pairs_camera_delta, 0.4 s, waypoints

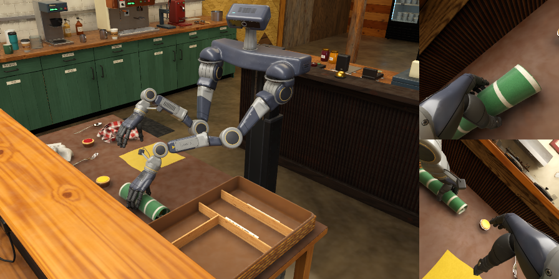R -364 13 1782, -8 94 34, -58 23 -78, 96, tips 15 -12 123, 21 106 124, 4 107 125, -12 107 122, -28 104 102. L -295 259 1599, 0 90 44, 70 -32 64, 80, tips 15 -3 125, 21 -103 125, 4 -92 125, -13 -93 122, -27 -91 109. Base. Camera 964, 0 -90 -44

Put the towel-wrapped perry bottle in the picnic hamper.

R: position x=+0 y=+0 z=+0 thumb thumb_x=+0 thumb_y=+0 thumb_z=+0 index index_x=+0 index_y=+0 index_z=+0 middle middle_x=+0 middle_y=+0 middle_z=+0 ring ring_x=+0 ring_y=+0 ring_z=+0 little little_x=+0 little_y=+0 little_z=+0 | L: grip=-8 thumb thumb_x=-1 thumb_y=-5 thumb_z=+0 index index_x=+0 index_y=+0 index_z=+0 middle middle_x=+0 middle_y=+8 middle_z=+0 ring ring_x=+0 ring_y=+8 ring_z=+0 little little_x=+0 little_y=+5 little_z=+1 | base forward=+0 left=+0 turn_left=+0.0
